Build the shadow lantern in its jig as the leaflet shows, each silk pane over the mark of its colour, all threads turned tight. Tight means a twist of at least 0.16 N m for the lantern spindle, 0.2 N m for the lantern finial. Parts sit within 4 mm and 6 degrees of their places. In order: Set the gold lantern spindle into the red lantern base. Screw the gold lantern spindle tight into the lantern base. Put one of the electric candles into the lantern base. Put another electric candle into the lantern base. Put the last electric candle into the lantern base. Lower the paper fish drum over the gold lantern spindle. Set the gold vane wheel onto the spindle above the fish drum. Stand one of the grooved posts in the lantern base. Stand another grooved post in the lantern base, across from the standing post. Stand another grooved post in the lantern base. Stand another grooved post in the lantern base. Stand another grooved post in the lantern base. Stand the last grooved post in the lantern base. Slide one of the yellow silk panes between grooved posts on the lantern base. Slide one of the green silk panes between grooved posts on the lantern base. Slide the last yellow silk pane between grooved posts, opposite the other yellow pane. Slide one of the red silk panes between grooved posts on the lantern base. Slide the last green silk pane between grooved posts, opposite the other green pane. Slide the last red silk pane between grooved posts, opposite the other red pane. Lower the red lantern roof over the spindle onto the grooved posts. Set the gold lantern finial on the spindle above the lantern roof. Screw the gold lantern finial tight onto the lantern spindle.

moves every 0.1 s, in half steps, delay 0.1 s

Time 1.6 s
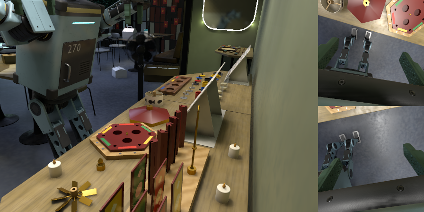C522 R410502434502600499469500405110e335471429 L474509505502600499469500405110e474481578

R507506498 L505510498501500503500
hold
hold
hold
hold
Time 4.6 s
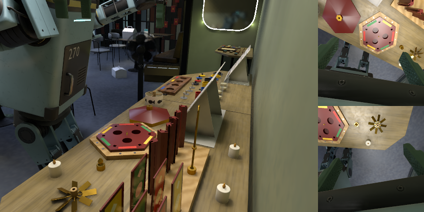C522 R456502382500600499493499400110e385468358 L501510466500600500493500400110e481481537

R500500500
R499504491500498500500
R500508483500496500500e493506497
R499512474501494498500e488508498
R496518466501492498500e483514494
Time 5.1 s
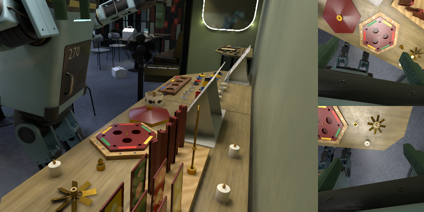C522 R456503380501600499495499400110e384468358 L501511467500600500493500400110e481481537

R494524459499488497500e482520491
R493530450499486497500e480524490
R492538446501484498500e480528490
R491542445501482498500e478530490
R490546447498478499500e481534489
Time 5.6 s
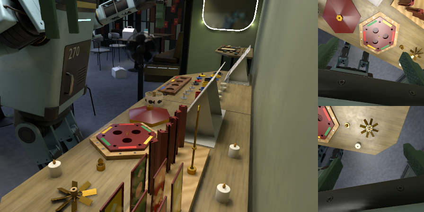C522 R454513366503600500509500400110e378476355 L501510467500600500493500400110e481481537

R488550446497476501500e483534489
R488554451499476502500e485536490
R489554455500476500500e485536490
R489554460499476502500e486534491
R489552466499476502500e491532490
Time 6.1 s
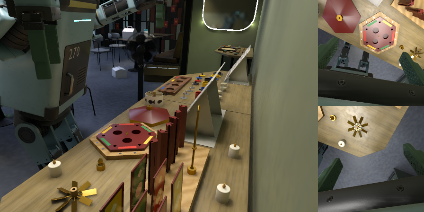C522 R451527353502600500531500405110e374486352 L501510467500600500493500400110e481481537

R491550473499478504500e495530492
R493540478499480502500e496524494
R496536483499484502500e498520495
R496524488497488501500e497514497
R496516492499492502500e499510497
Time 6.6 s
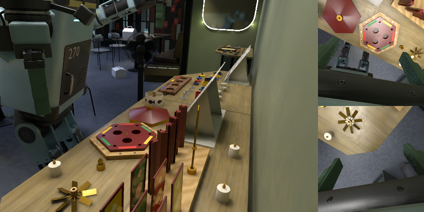C522 R449537347500600500547500412110e373492351 L501510467500600500493500400110e481481537

R499508497
hold
R500500500
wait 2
R521504512501500498500
R545510528
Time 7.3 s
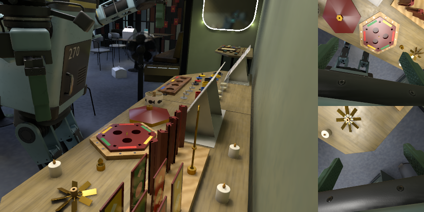C522 R449539346500600500548500412110e374493350 L501510467500600500493500400110e481481537

R571516544501500496500
R584518550502500494497
R571514544502500494500
R554510533501500496482
R550508532501500496500
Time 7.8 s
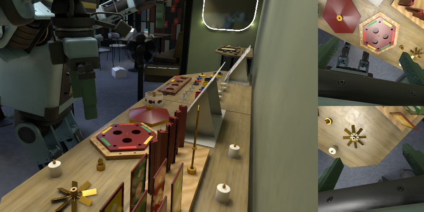C522 R466542357503600502548500412107e389504345 L501511467500600500493500400110e481481537

R561510538501500496473
R581510547
R596510557501498498468e621568519
R597508560501498496500e612536527
R590504557501500498473e596508527
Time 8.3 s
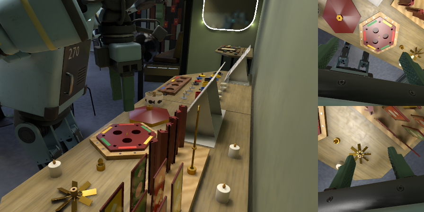C522 R487545370506600504549500413045e419522348 L501511467500600500493500400110e481481537

R580504549e581494528
R573506544498500499493e572486529
R580508549497498501500e578478536
R592514556496498505500e593474549
R599510560495500507500e600478565
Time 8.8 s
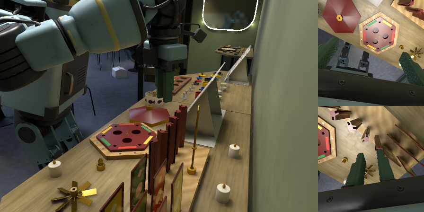C522 R509547384504600503549500413022e442518359 L501511467500600500493500400110e481481537

R595506559494500504500
R572512546497500503500
R548510531497500501500
R523506513
R507502505500500500500
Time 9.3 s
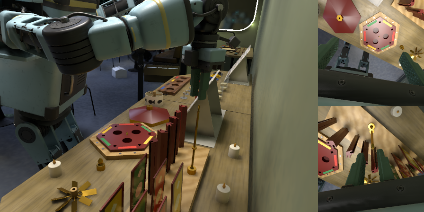C522 R528549396500600500549500413022e458516372 L501510467500600500493500400110e481481537

hold
hold
R500520496
R497538490
R497554490
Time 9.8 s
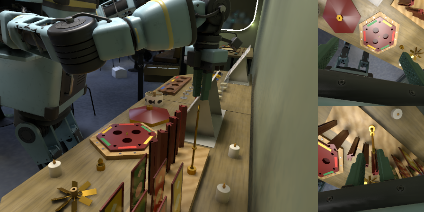C522 R529551396500600500549500413022e459517373 L501510467500600500493500400110e481481537

R500558496
R500554500
R500542500
R500524500
hold
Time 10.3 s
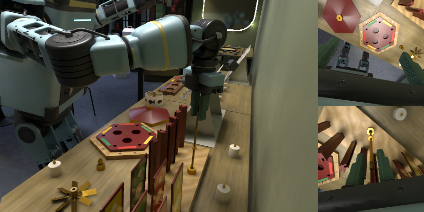C522 R529565395500600500549500413022e457523372 L501510467500600500493500400110e481481537

hold
R499500502500500500478
hold
hold
hold
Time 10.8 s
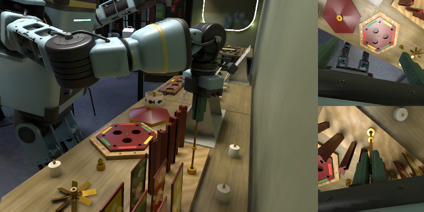C522 R529566395500600500549500413005e457524372 L501510467500600500493500400110e481481537

hold
hold
R501478498 L499506525e503492531
R501454498500498500500 L497512554e503478567
R500430504500494500500 L494516590e496464603
R498416512499486497500 L492524612e492474623
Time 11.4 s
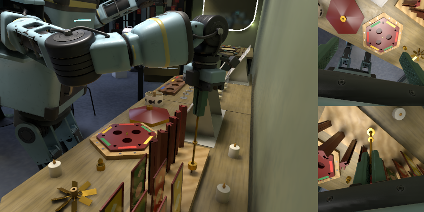C522 R529557395500600500551500414005e458520372 L500513477500600500493500400110e481477550

R492398521501470496500e503438499 L492528625e494500630
R486388531503452497500e497414497 L491530627e491518627
R478386541505438498500e494408500 L491528627e484526624
R470394551506428496500e489414502 L490524629e472528620
R456418556503426497500e482430497 L490522629e463530616
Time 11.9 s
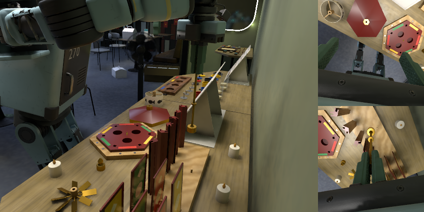C522 R524529404503600504584500446005e457500372 L498520511500600500493500400110e476480584

R442446557503428499500e478446492 L492518629e454532611
R428486563501426503500e478474485 L492516629e446534606
R417514567499422502500e481498482 L492508629e437532600
R412540570497418501500e487516482 L490502629e430532591
R413556568497416501500e494526487 L490500629e427534582
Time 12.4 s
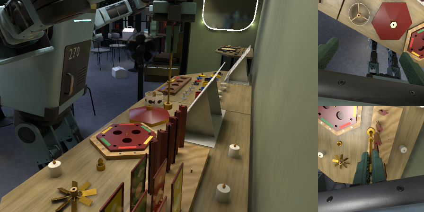C522 R504526422500600504599499516005e452494368 L495524546500600500493500400110e460489613

R417566567497416501500e502528494 L492500625e425532570
R422576567497418501500e510532502 L494502619
R426580566498420499500e515534506 L495500594
R427580564498422499500e519534511 L496498563
R429578559500426500500e523534517 L498500529
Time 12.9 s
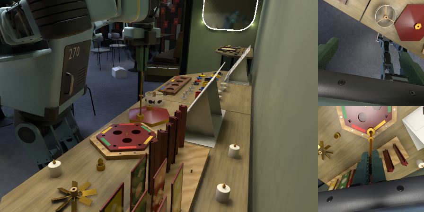C522 R485544438499600501566500575005e453500368 L493524573500600499493499400110e445496625

R435574555500432500500
R450560543500448500500
R468538529501466498500
R484518513500484500500
hold
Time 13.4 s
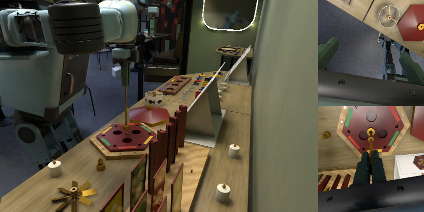C522 R472560449500600500523500597005e460509373 L493524575500600500493500400110e443497627

hold
hold
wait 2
R503498499
hold
hold
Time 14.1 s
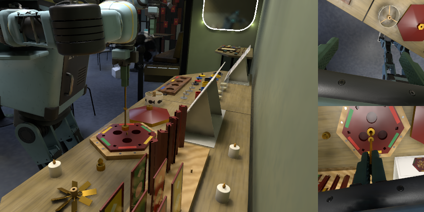C522 R472559449500600500523500597005e460508373 L493524575500600500493500400110e443497627

R500500500
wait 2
R501504503
R505506504
R506508507
R504506506
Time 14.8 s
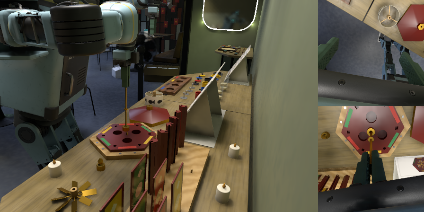C522 R473560449500600500523500597005e460509374 L493524575500600500493500400110e443497627

R501506503
R500508500
R500510500
R500512500
R500512500
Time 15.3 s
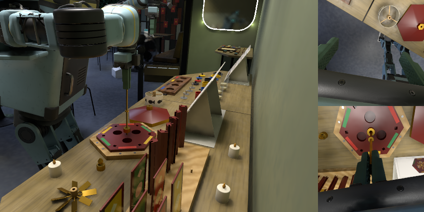C522 R473562450500600500523500597005e461510375 L493524575500600500493500400110e443497627

R500510500
R500510500
hold
R500500500
R502498501
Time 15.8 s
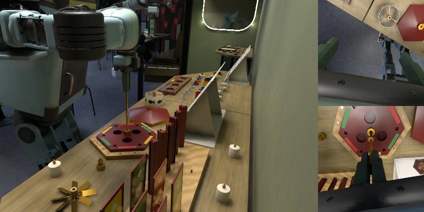C522 R473565450501600500523500597005e460512374 L492524575500600500493500400110e443497627

hold
hold
hold
hold
R503500499500548500500
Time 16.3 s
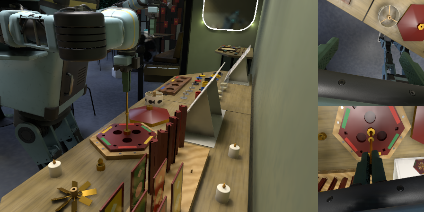C522 R473565450500600500523500597005e460512374 L493524575500600500493500400110e443497627

R502500501500596500500
R500498500500616500500
R500498500500618500500e500494500
R502498501500618500500
R502498501500618500500
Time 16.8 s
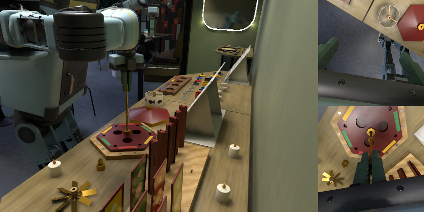C522 R473565450500600500594500534005e460512374 L493524575500600500493500400110e443497627

R502498501500618500500e501496503
R502498501500616500500
R500498500500616500500
R500498500500618500500e500494500
R502498501500618500500
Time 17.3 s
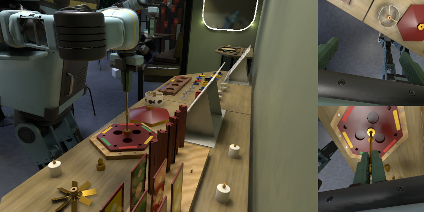C522 R474565450500600500573500432005e460511374 L493524575500600500493500400110e443497627

R502498501498618499500
R500498500498618499500
R500498500500618500500e498494499
R500498500500618500500
R500498500498616499500
